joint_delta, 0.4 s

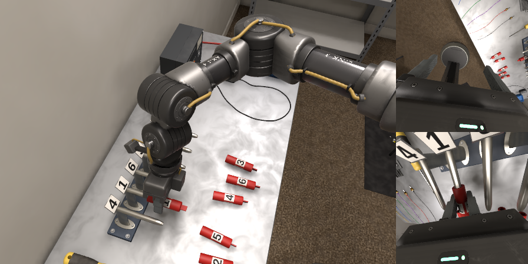R joints 44 73 -47 98 -76 -5 153, 455 -502 97, 18 19 -96, -68 -68 -26, 23. L joints 149 -10 -131 94 -30 54 -157, 456 -31 418, 0 0 -100, 0 -100 0, 110. Torso joints 774. Camera 548 -216 795, -31 -50 -81, -89 46 5

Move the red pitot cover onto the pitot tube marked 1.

R507493499477496499485489 L498497498495500503499500
